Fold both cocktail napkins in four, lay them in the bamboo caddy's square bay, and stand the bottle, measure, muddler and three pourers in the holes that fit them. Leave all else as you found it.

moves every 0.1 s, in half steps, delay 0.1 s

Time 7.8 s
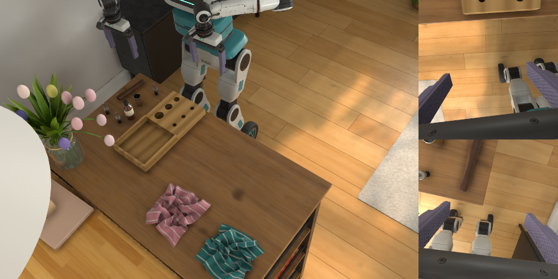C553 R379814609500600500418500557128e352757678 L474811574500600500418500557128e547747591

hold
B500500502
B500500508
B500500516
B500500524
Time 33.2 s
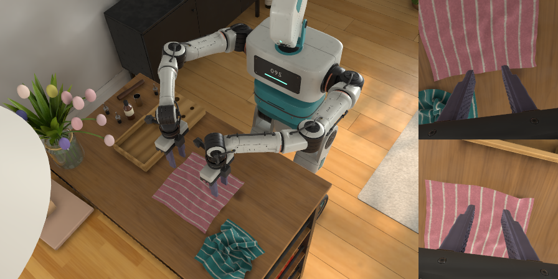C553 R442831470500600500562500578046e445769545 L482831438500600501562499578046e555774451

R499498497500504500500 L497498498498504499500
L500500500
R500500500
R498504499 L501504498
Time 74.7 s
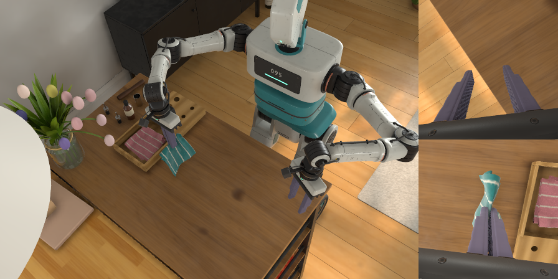C553 R438818480508599492427511567002e437772559 L546825417484598493456500590051e627778440

R442530549494500494500
R440520550494500494500
R439514552495500492500
R439512552494500494500
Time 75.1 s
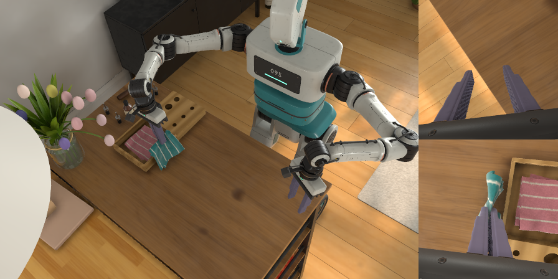C553 R425824491513598488427518566002e432777571 L546825417484598493456500590051e627778440

R442516549496500495500
R444524546498500496500
R446528542
R450532540498502499500
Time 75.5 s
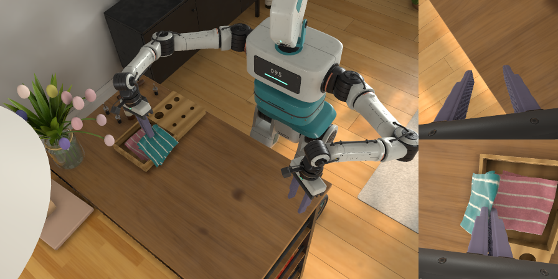C553 R412828501517597485428523565002e430780579 L546825417484598493456500590051e627778440

R457536537
R462540533
R464544529
R467544527
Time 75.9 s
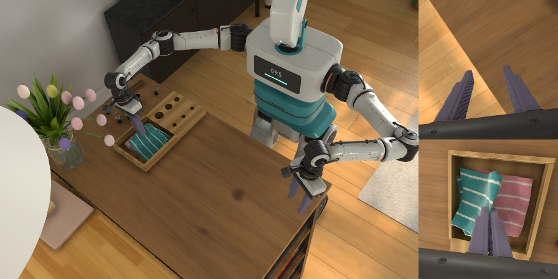C553 R403836509517597484428524566002e430784583 L546825417484598493456500590051e627778440

R469540524
R472534523
R485520514
R495506504
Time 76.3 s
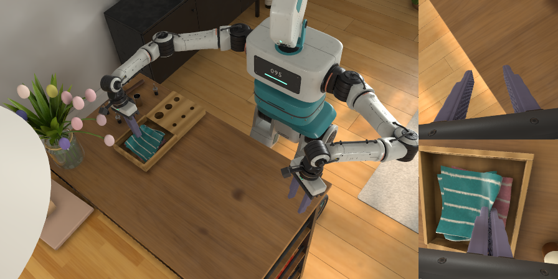C553 R397844514517597484429524566002e430787585 L546825417484598493456500590051e627778440

R500500500
hold
R500500500498498499510
R500498500498500499508
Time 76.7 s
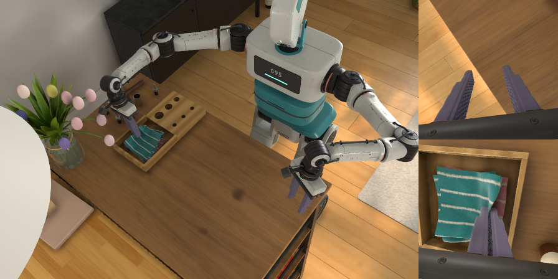C553 R397844514517597484428523566002e430787585 L546825417484598493456500590051e627778440

R499498502500500500519
R499496502
R497494501
R491484507
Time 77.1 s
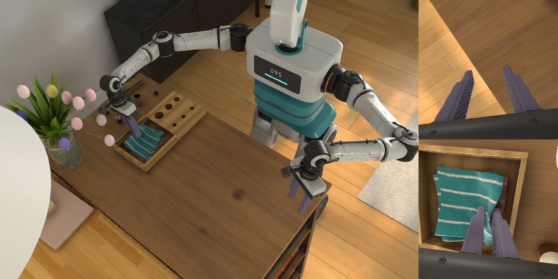C553 R396844514517597484428524565012e430786585 L546825417484598493456500590051e627778440

R484472511500502500513
R484460511500510500500
R491454507500520500512
R497458501502536501500e499476513
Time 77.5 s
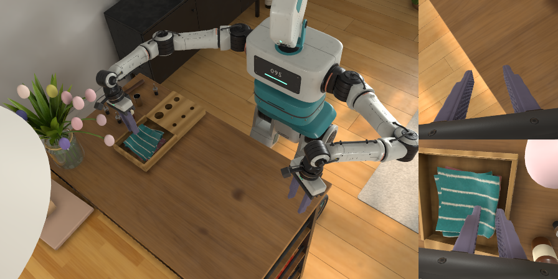C553 R393837516517597483432524569032e430783585 L546825417484598493456500590051e627778440

R500468496506546501507
R501482494508552502500
R500494496510552503507
R500498496509552505500
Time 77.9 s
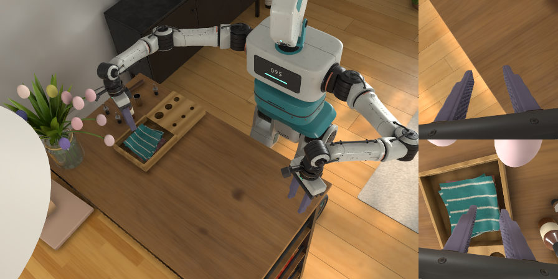C553 R394831515509598483459520589046e430780587 L546825417484598493456500590051e627778440

R502500497509552505506
R501502498510552503500
R501502498511554504509
R502502497513558506500
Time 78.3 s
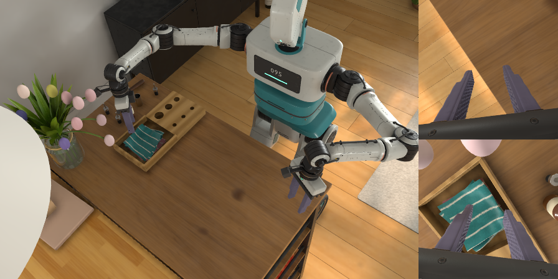C553 R394831515499599488497512599061e430779587 L546825417484598493456500590051e627778440

R501502498513564506508
R503504499511564504500
R503504499511560504504
R503504499511550504500
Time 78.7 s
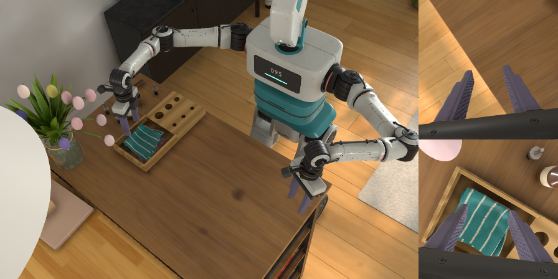C553 R394832514493600500541503591074e430778581 L546825417484598493456500590051e627778440

R503502499508536502500
R501502498503518502500
R500500500
R500500500500500500500
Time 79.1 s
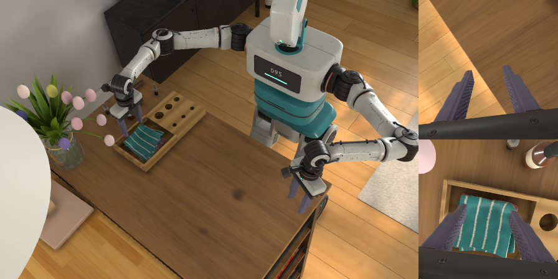C553 R395832514491599506561500579073e431778578 L546825417484598493456500590051e627778440

hold
R500504500
R502518501
R502534501
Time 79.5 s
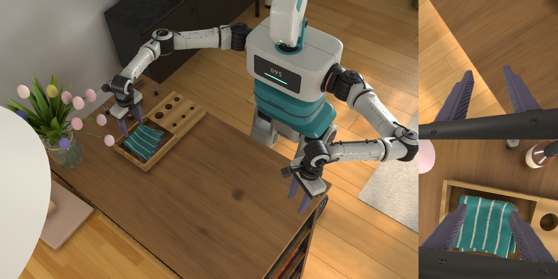C553 R395834514491599506561500580073e431778578 L546825417484598493456500590051e627778440

R502546501
R502550501
R503548502e499510506
R502540501e500506504
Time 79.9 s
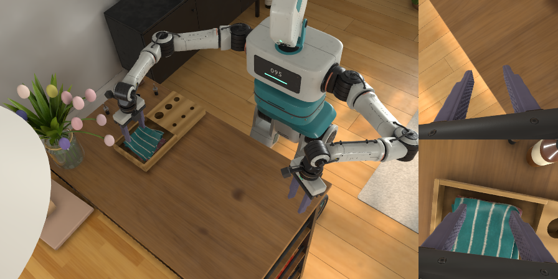C553 R395844515491599507560500580073e430782579 L546825417484598493456500590051e627778440

R500522500e499506502
Re499504502
hold
hold
